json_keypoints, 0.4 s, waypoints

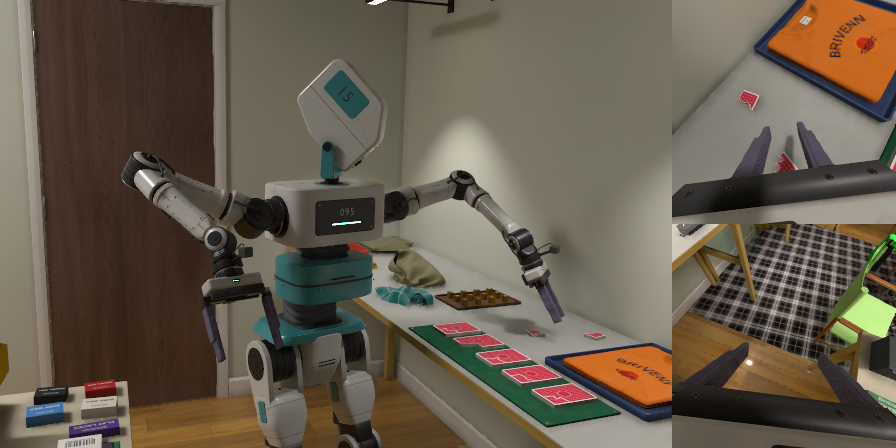R 383 -420 165, 57 0 -82, 0 -100 -1, 128. L 423 614 76, 44 23 -87, 47 -88 0, 49. Base. Camera 1537 -1007 664, -81 56 -17, 57 82 2
{"right": {"points": [314.5, -420.1, 263.1, 383.3, -345.7, 165.3, 382.9, -493.3, 164.1]}, "left": {"points": [370.4, 586.6, 180.5, 439.2, 584.1, 76.4, 406.8, 644.4, 76.1]}, "base": [0.0, 0.0, 0.000]}

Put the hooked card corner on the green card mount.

{"right": {"points": [314.3, -420.4, 263.2, 383.1, -346.1, 165.3, 382.7, -493.6, 164.1]}, "left": {"points": [413.9, 620.0, 180.5, 477.4, 647.5, 76.7, 422.5, 688.5, 76.6]}, "base": [0.1, 0.0, 0.000]}
